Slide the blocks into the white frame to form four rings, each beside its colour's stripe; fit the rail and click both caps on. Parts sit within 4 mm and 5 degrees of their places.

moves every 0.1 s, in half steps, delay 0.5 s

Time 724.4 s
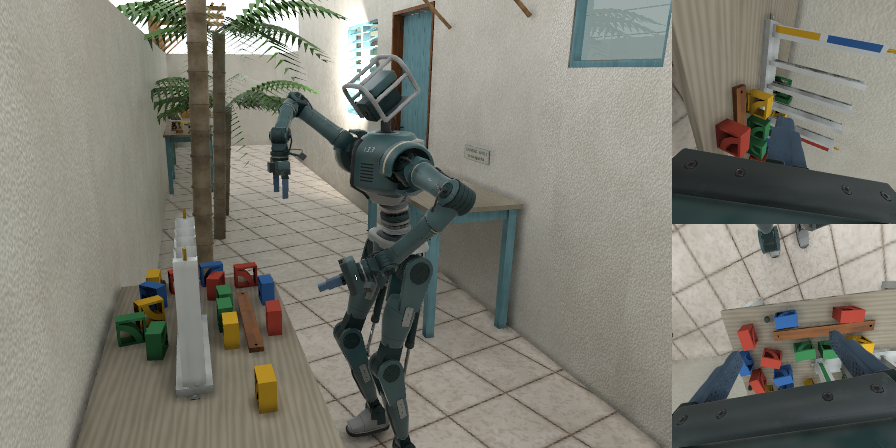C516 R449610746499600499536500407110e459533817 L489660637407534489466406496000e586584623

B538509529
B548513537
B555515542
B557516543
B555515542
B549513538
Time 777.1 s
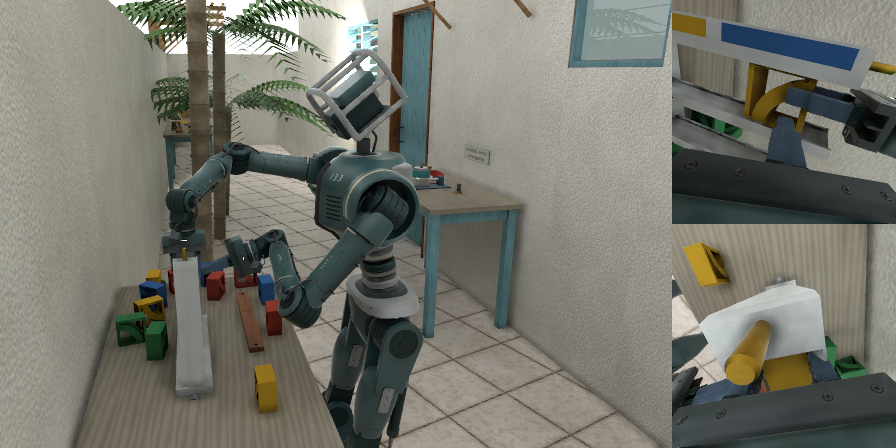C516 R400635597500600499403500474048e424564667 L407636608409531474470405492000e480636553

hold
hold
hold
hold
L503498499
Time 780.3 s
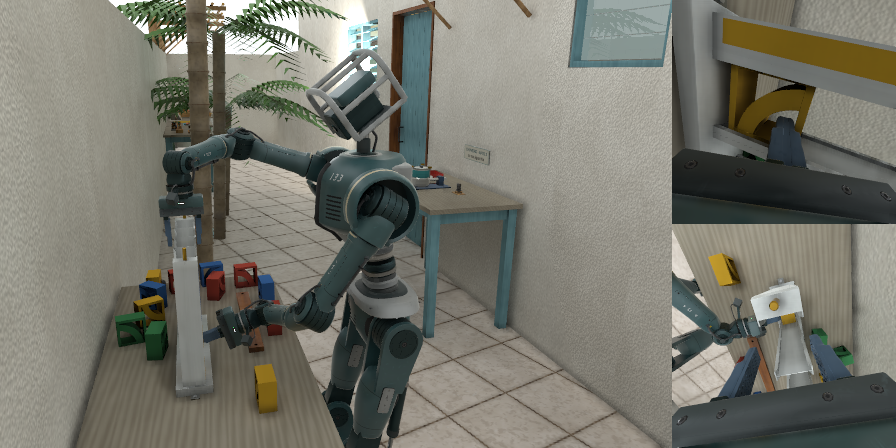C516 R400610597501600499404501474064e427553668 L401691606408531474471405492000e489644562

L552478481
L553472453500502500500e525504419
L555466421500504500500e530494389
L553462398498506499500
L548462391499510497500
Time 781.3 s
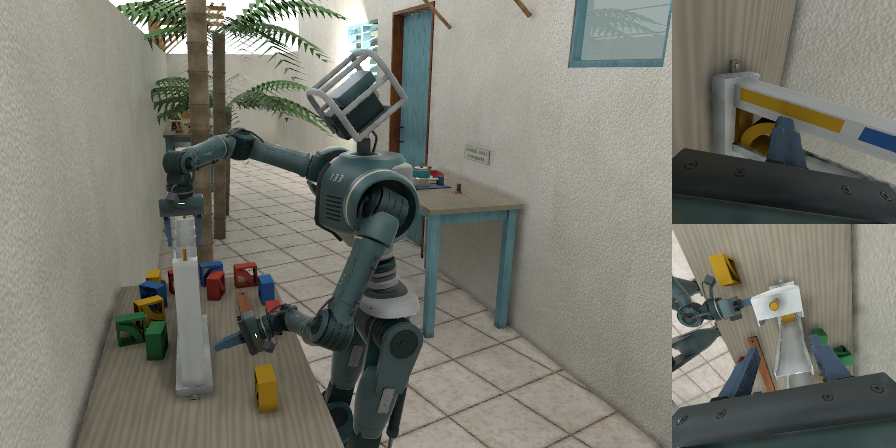C516 R400610597501600499404501474064e427554668 L422683585408532479469405493000e503643531

L546464390501510498500e575404422
L546464390501510498500e578396436
L546464390498510499500e579392451
L546464390498508499500
L545464391500506500500
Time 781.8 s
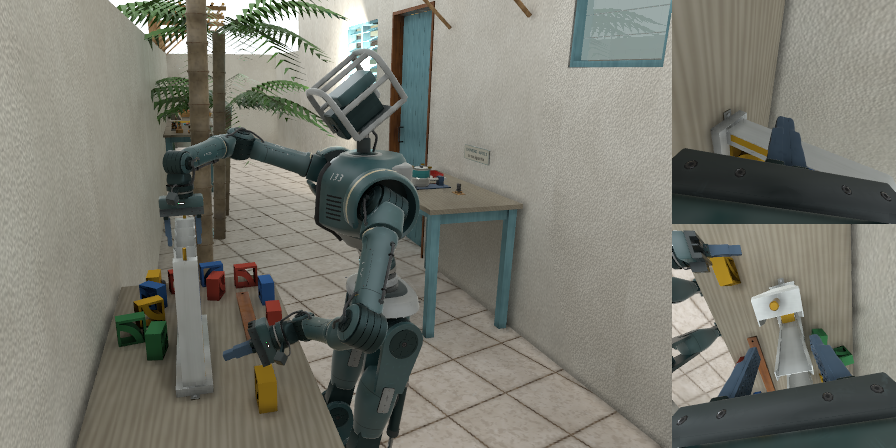C516 R400611597501600499404501474064e427554668 L434673555406533489467406496000e520622502

L539468404500504500500
L530476427
L517486454500502500500
hold
hold
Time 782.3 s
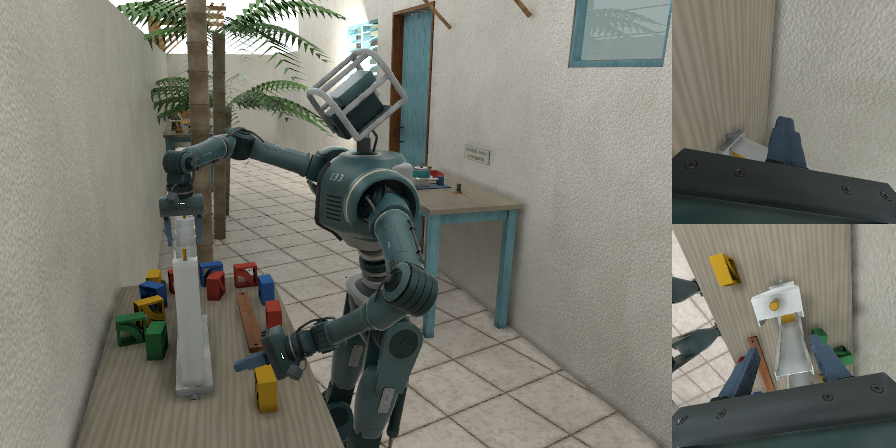C516 R400611597501600499404501474064e427553668 L447662525406534498466406499000e542593490

L500500500500498500500
hold
hold
hold
Re494518501
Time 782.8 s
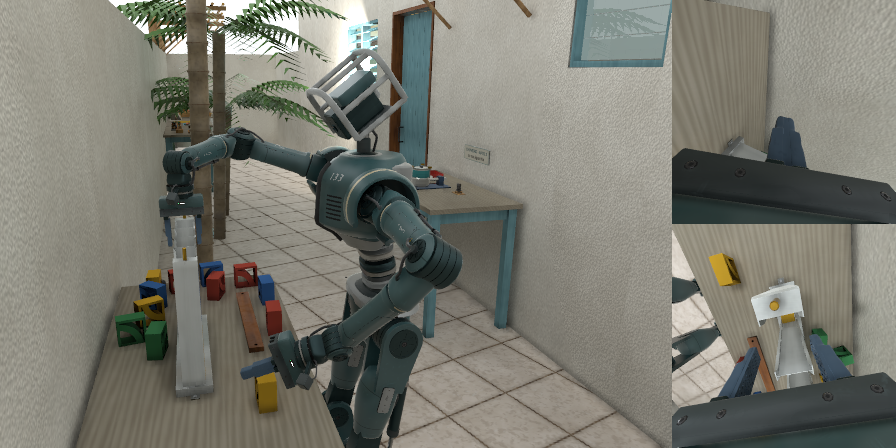C516 R400611597501600499404501474064e427553668 L452659514406534500466406500000e548584489

Re489534502
Re489536502
hold
hold
R501494498
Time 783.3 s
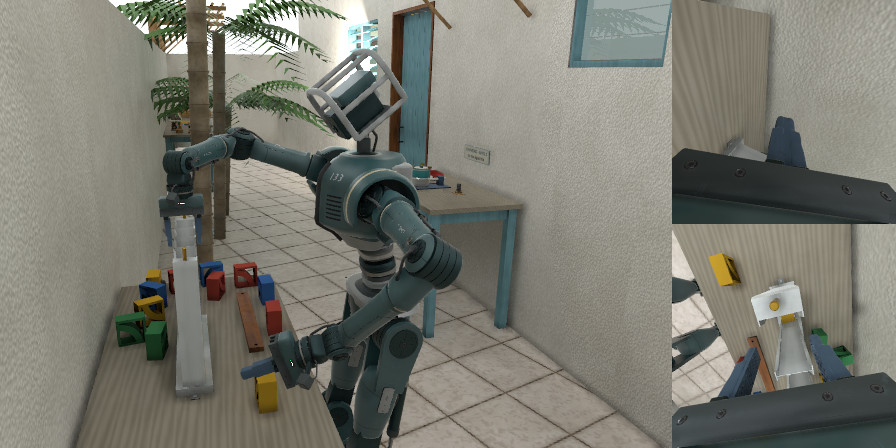C516 R400610597501600499404501474064e426555668 L452659514406534499466406500000e548584489

R505470496
R515446491502500501500
R539442480
R561456470
R577484464
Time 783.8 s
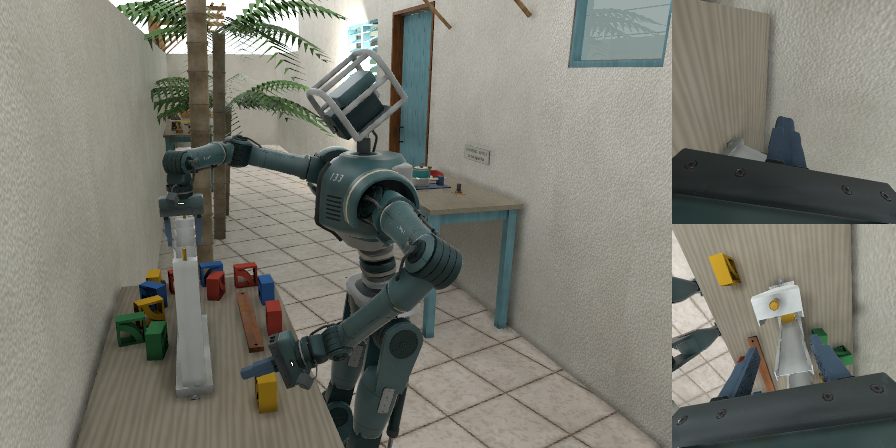C516 R400610597501600499403501474064e425559669 L452659514406534499466406500000e548584489

R584516461
R582554460
R576586463
R567604469500498500500
R559612474
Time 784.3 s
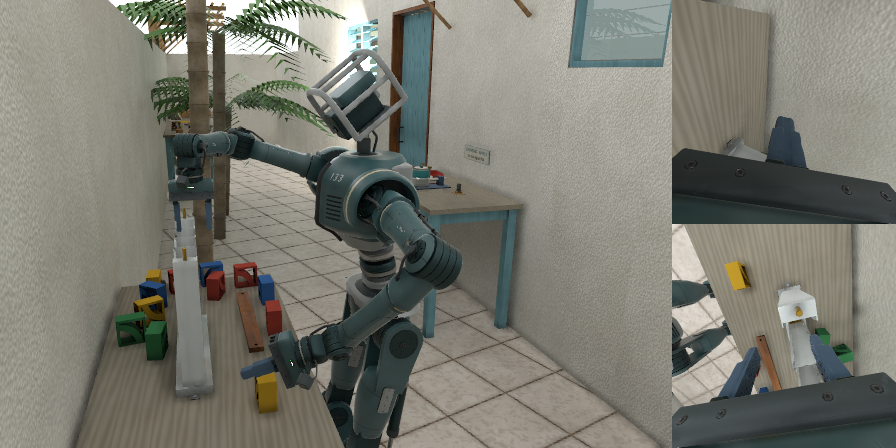C516 R413599591500600500404500474064e427553665 L452659514406534499466406500000e548584489

R551616476
R547618478
R545618481
R542618482
R541618481
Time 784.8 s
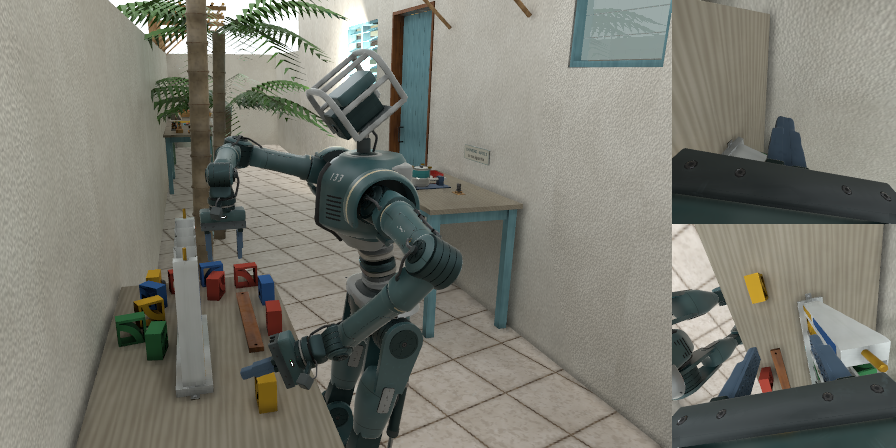C516 R433622582500600500404500473064e427561657 L452659514406534499466406500000e548584489

R542618479
R543618480
R540612482500500500500
R530588486
R523560491
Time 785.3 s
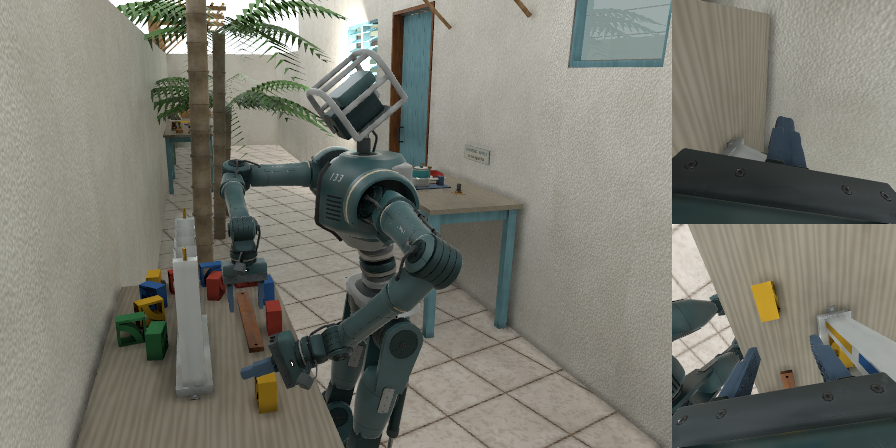C516 R445656576500600500404500473064e428579646 L452659514406534499466406500000e548584489

R512530496
hold
R498500499
hold
R500504500
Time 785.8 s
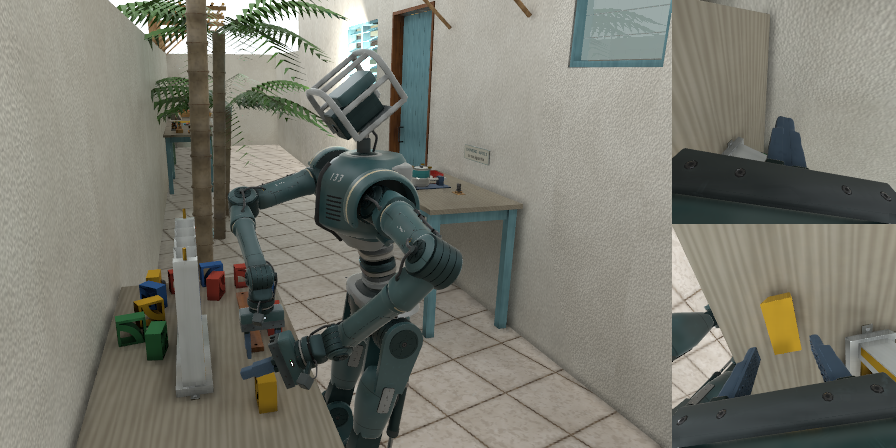C516 R454682572500600501404500473064e435595637 L452659514406534499466406500000e548584489

R496524500
R491546499
R494552498
R499548497
R500542500e515540502
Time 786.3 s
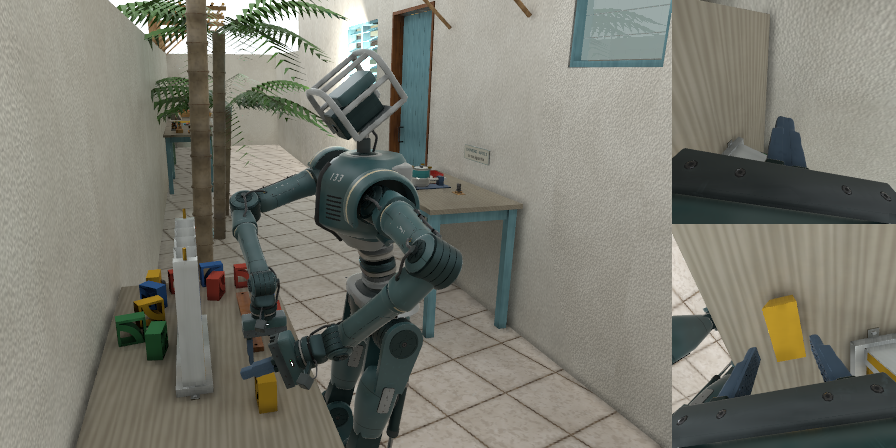C516 R455684572500600500404500473064e435596636 L452659514406534499466406500000e548584489

R500534500499500502460e513536506
R499520502500502500460
R500506500500502500460
hold
hold
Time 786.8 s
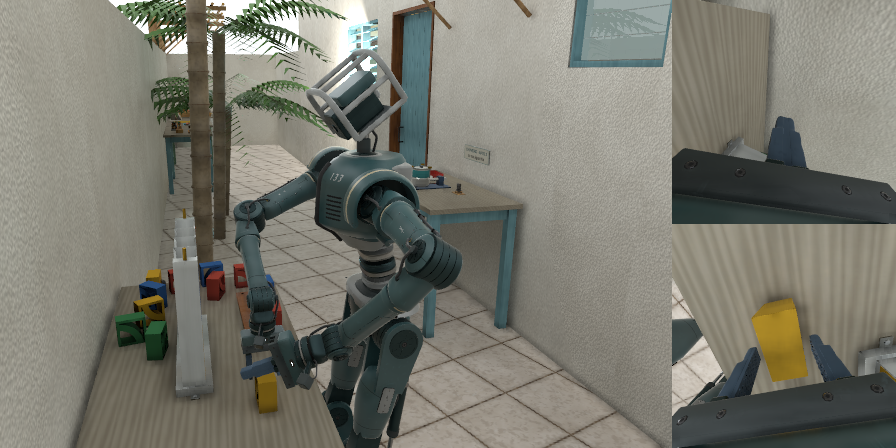C516 R454696571500600501404500473064e439605635 L452659514406534499466406500000e548584489

hold
R500500500500500500460
R500500500500500500460
R500500500500500500490
R500500500500500500490
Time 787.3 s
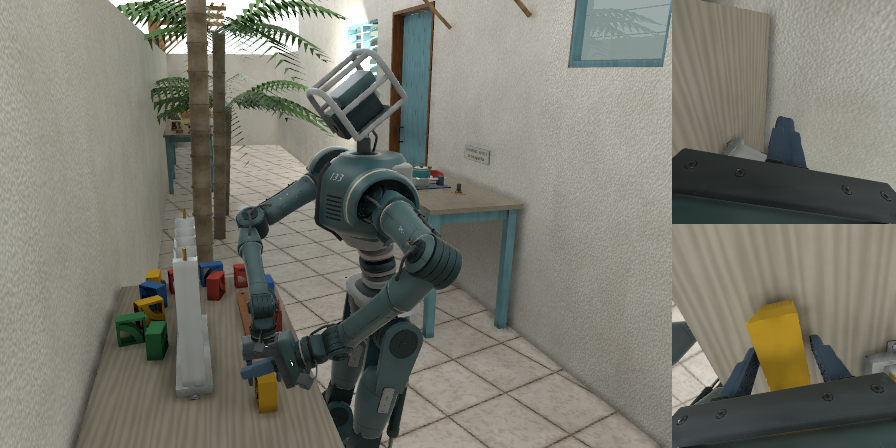C516 R454699571500600501403500474060e440608635 L452659514406534499466406500000e548584489

R500500500500500500490
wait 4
R500478500
R500452500
R498418499
R498392499
R498380499
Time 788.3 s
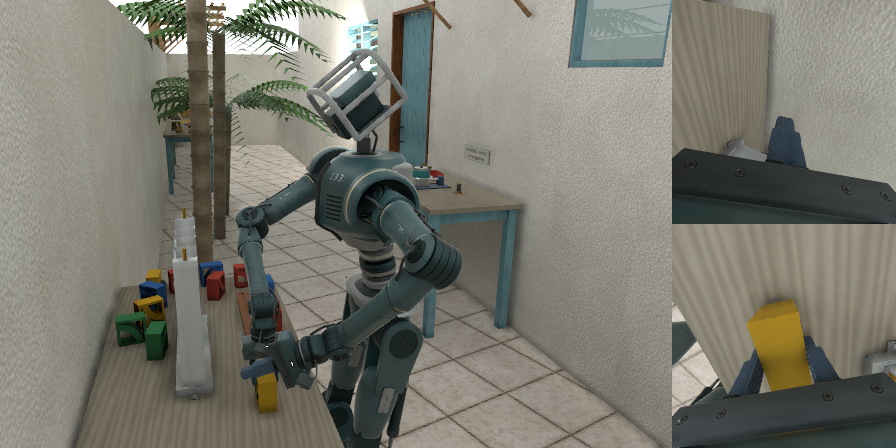C516 R454699571499600500403500474048e440608635 L452659514406534499466406500000e548584489

R501378498500506500500
R501378498500524500500
R498380499500544500500
R498396499500558500500
R497412501500566500500
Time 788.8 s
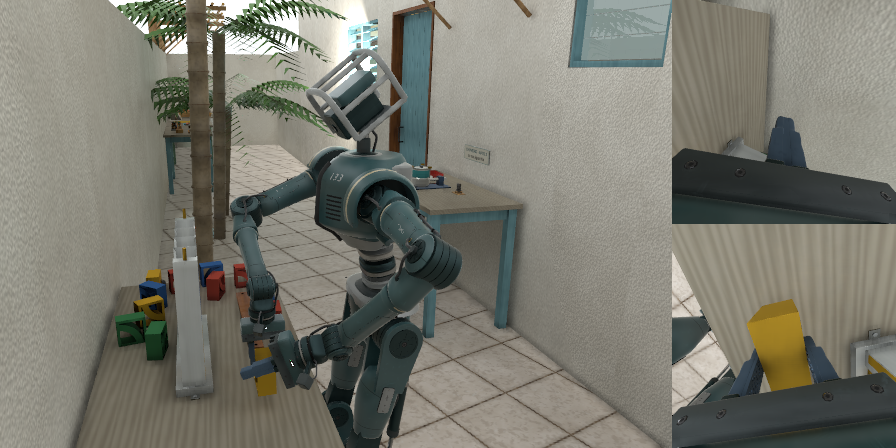C516 R453683571500600500403500474048e435598638 L452659514406534499466406500000e548584489

R496420502500570500500
R493420503500570500500
R491420504502570501500
R488422504502570501500
R485424505499570502500
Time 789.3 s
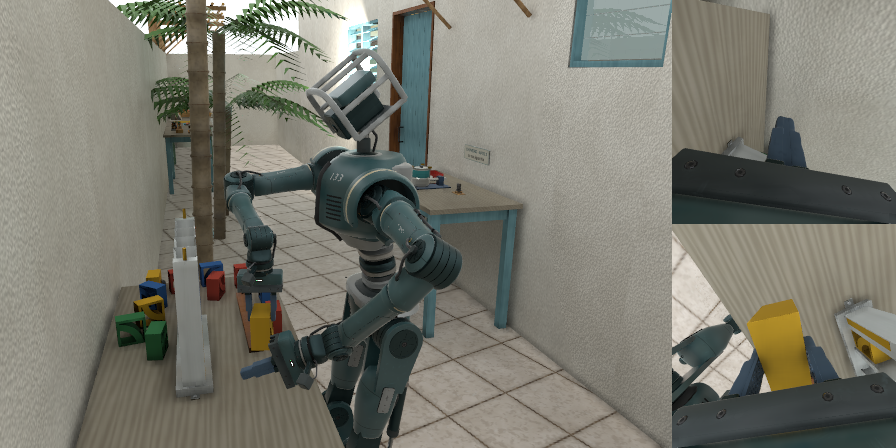C516 R454649571500600500401500510048e430579641 L452659514406534499466406500000e548584489

R481424507499570502500
R476424511500570500500
R473426513500570500500e503452521
R468430517500570500500e503452528
R460436522499570502500
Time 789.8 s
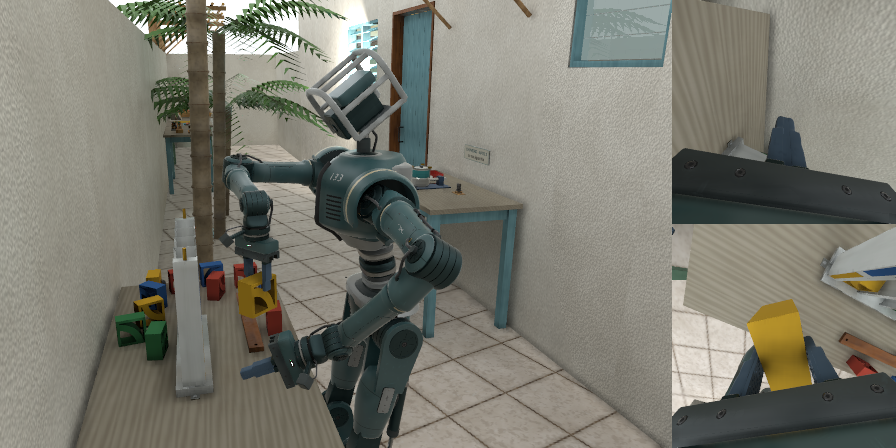C516 R451627572500600501428499570048e430567644 L452659514406534499466406500000e548584489

R453442525501568503500
R447448528502568501500
R441456529500570500500
R439464532500570500500
R438468534499568502500
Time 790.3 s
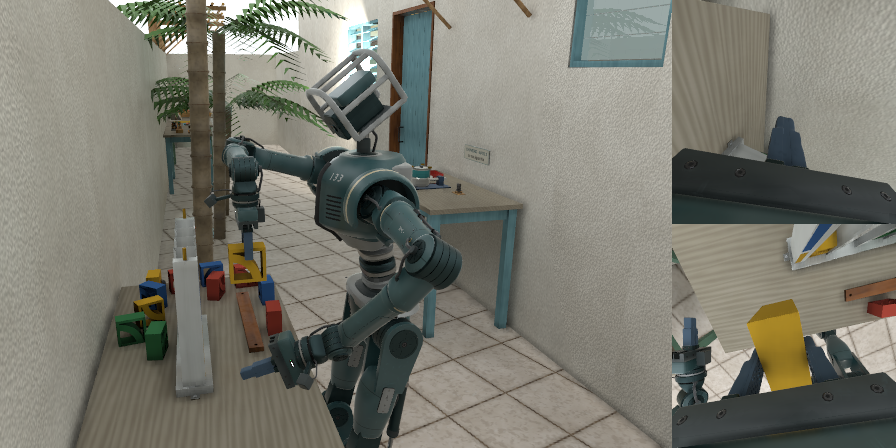C516 R444607576500600500488500599048e430555651 L452659514406534499466406500000e548584489

R436472533499568502500
R434474534502570501500
R431478537502568501500
R421482542499562502500
R413486547499554502500
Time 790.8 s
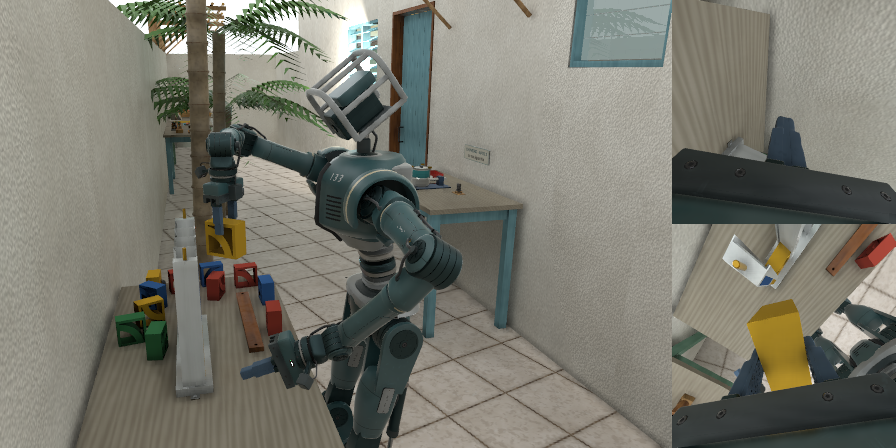C516 R428595584500600501552499585048e430548660 L452659514406534499466406500000e548584489

R426490543500534500500
R448494529502514501500
R474496514502504501500
hold
R500498500
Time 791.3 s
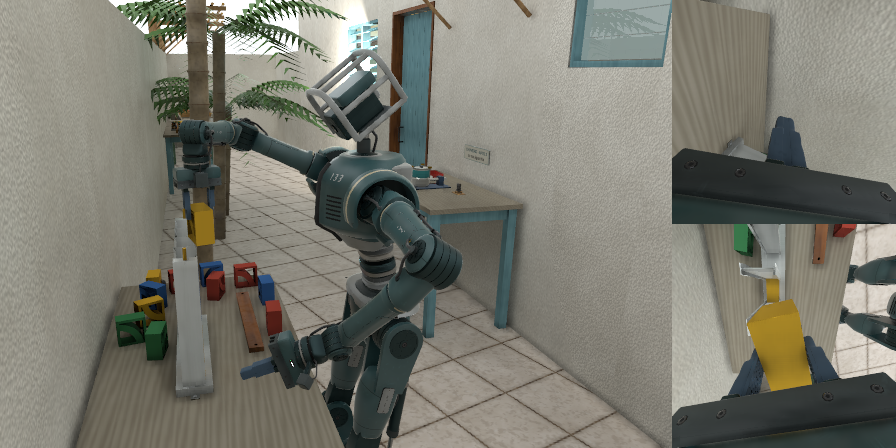C516 R408590595500600500592500538048e430546667 L452659514406534499466406500000e548584489

hold
hold
hold
R501496498
R502496497
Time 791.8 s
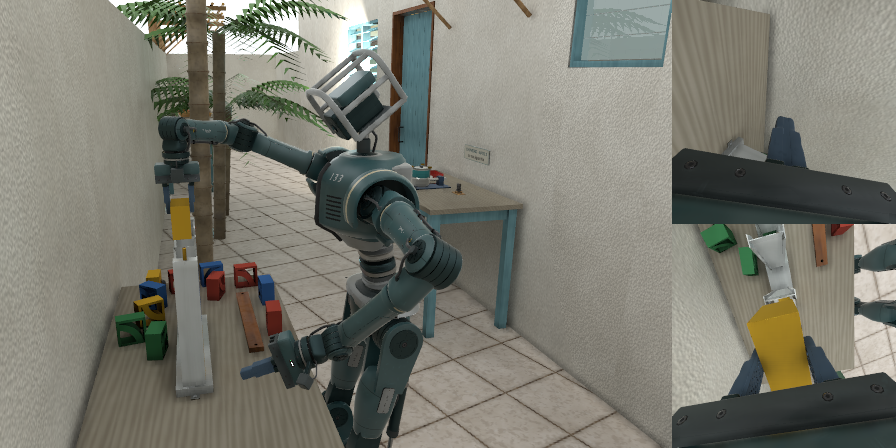C516 R398589600500600501596500527048e429547667 L452659514406534499466406500000e548584489

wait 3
R505518503 L493496526
R507540504498500499500 L485490554
R505550503 L478486576500498500500
R502546501498500499500 L475484588500496500500
R503536499 L474482593499494502500
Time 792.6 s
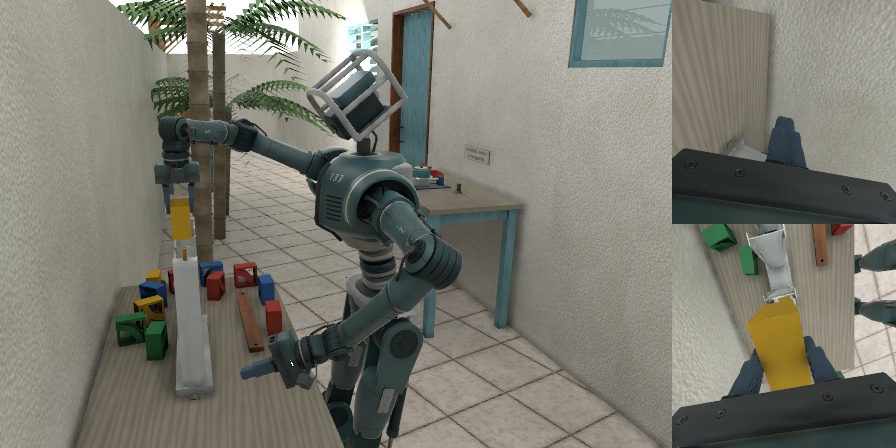C516 R399589600500600501596500527048e429547667 L452659514406534499466406500000e548584489

R502530501 L473482594499492502500e442568509
R500528500 L473482594499492502500e430574517
R500532500 L473482594499492502500
R502544501 L474482593502492501500
R502556501 L474482593502492501500
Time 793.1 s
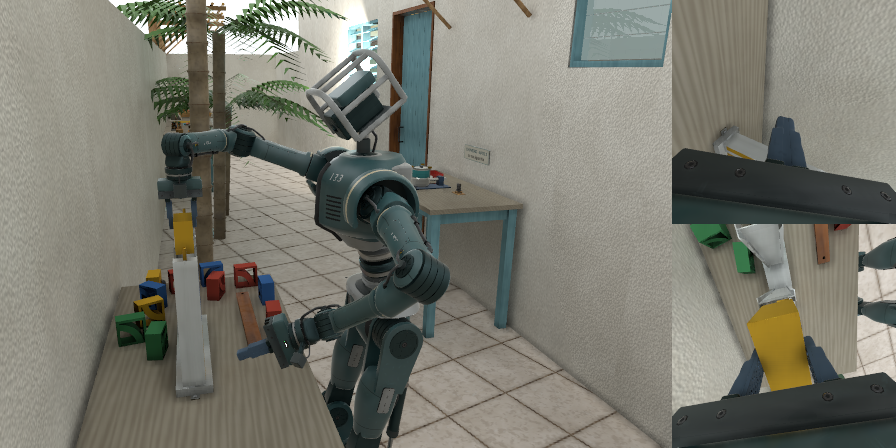C516 R399601600500600500596500527048e427552670 L446655534406534496466406499000e540596490

R502570501 L474482593499492502500
R502578501 L472482593499492502500e417572575
R502574501 L472484593499492502500e418562585
R502566501 L472482593499492502500e424556594
R503550502 L470482592501492503500e432548599
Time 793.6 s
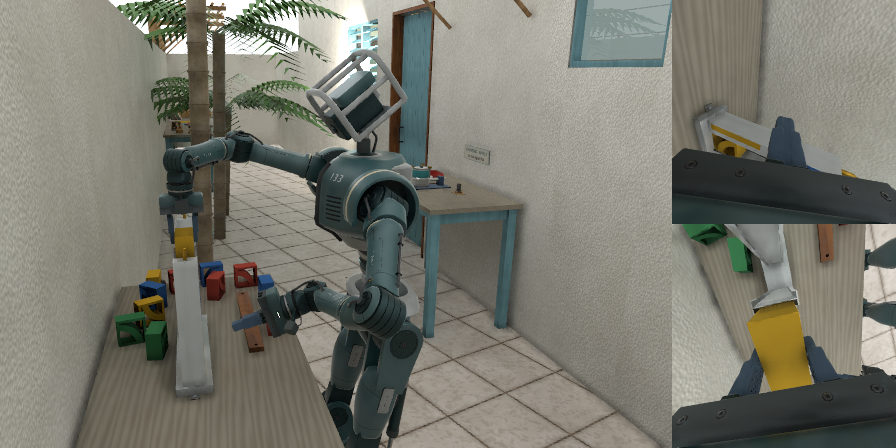C516 R399613600500600499596500527048e425558671 L438650560406533488467406496000e520618499

R503534502498500499500 L465484592501494503500e436538601
R502516501 L462486590499494502500e442526603
L457488586500492500500e447514602
L447492576502494501500e454502591
L441498562502496501500
